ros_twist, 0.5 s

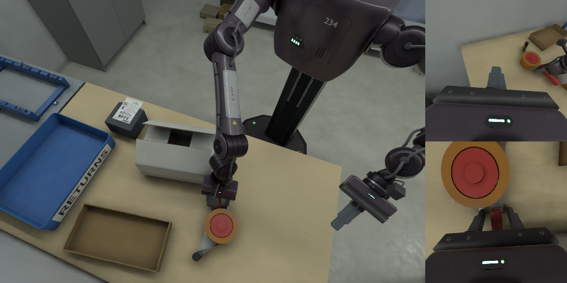R 642 72 21, 28 17 -95, 51 -86 0, 50. L 520 359 230, 81 -8 -58, -9 -100 1, 0. Base. Camera 800 182 834, -36 -31 -88, -66 75 1

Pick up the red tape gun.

right_twist: {linear: {x: 0.000, y: 0.000, z: -0.001}, angular: {x: 0.00, y: 0.00, z: 0.00}}
right_gripper: {position: 0.000}
left_twist: {linear: {x: 0.000, y: 0.000, z: 0.000}, angular: {x: 0.00, y: 0.00, z: 0.00}}
left_gripper: {position: 0.000}
cmd_vel: {linear: {x: 0.000, y: 0.000}, angular: {z: 0.000}}
